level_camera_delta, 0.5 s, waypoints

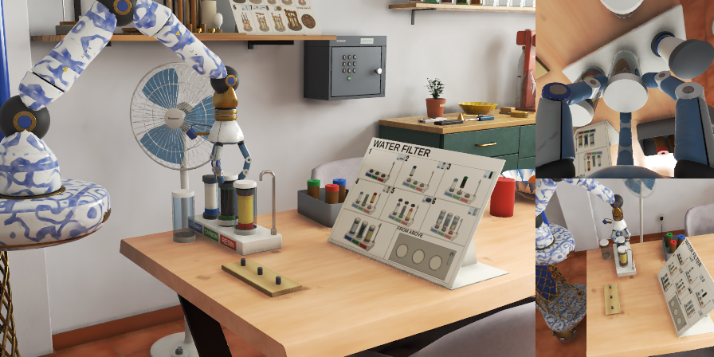R -110 350 1730, 0 100 -1, 39 0 92, 52, tips 0 -32 145, 30 15 146, -30 19 146. Base. Camera 519, 0 20 98, 100 0 0

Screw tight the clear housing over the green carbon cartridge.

R502499500500633500485t500523491i466485483m530479484 B500499500
